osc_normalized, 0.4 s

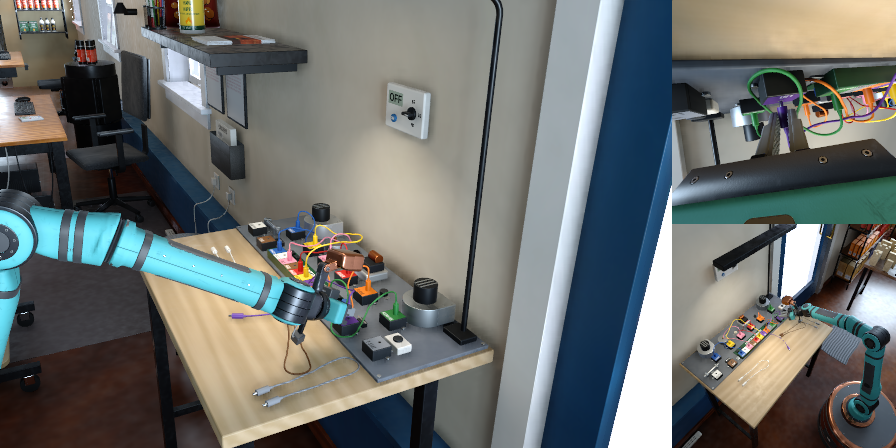R 837 -400 66, 87 5 -49, -6 100 0, 12. Camera -128 -1201 802, 70 61 -38, 66 -75 2

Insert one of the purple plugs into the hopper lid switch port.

[0.006, 0.001, -0.034, 0.000, 0.000, 0.000, 0.99]
